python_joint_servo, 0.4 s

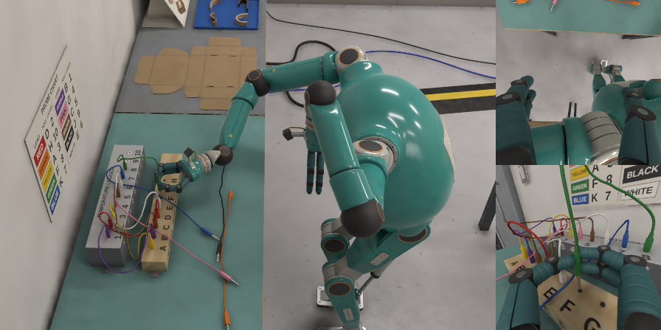R joints 92 29 -85 80 -37 -40 -152, 675 130 110, 80 60 0, 60 -80 1, 5, tips 0 -12 130, 12 10 131, -12 10 130. L joints 117 107 -35 132 -33 115 -18, 224 291 350, 0 0 -100, 0 -100 0, 126, tips 0 75 145, 12 -74 147, -12 -74 147. Torso joints 413. Base. Camera 347 1452 1449, 3 -73 -69, -100 -4 0
right.servo_j([1.599, 0.515, -1.483, 1.403, -0.653, -0.697, -2.651])
right.gripper.move(0.005)
right.move_thumb(0.000, -0.012, 0.130)
right.move_index(0.012, 0.010, 0.131)
right.move_middle(-0.012, 0.010, 0.130)
left.servo_j([2.047, 1.861, -0.603, 2.304, -0.576, 2.011, -0.307])
left.gripper.move(0.126)
left.move_thumb(0.000, 0.075, 0.145)
left.move_index(0.012, -0.074, 0.147)
left.move_middle(-0.012, -0.074, 0.147)
torso.move(0.413)
base.move(0.000, 0.000, 0.000)

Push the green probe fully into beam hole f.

right.servo_j([1.585, 0.503, -1.485, 1.378, -0.680, -0.689, -2.636])
right.gripper.move(0.000)
right.move_thumb(0.000, 0.008, 0.115)
right.move_index(0.012, -0.008, 0.119)
right.move_middle(-0.012, -0.006, 0.120)
